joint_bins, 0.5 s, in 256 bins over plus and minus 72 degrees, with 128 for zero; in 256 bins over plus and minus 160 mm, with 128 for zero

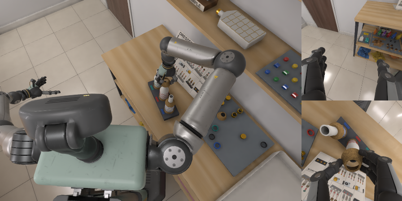R joints 113 36 -124 101 -67 16 77, 538 -221 249, -3 1 -100, 26 97 1, 47, tips 0 -31 145, 23 25 146, 0 34 147, -23 26 146. L joints 18 57 -12 43 -58 28 100, 566 576 92, 69 -46 -56, -58 -81 -6, 126, tips 0 76 145, 23 -74 146, 0 -73 147, -23 -74 147. Torso joints 824. Base. Camera -25 -183 1155, 43 5 -90, 5 -100 -3

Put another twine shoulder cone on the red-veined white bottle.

120 127 126 125 133 122 127 66 128 128 128 128 128 128 128 128 128 128 128 128 129 128 127 127 128 128 128 255 128 128 128 128 128 128 128 128 128 128 128 128 129 128 128 128
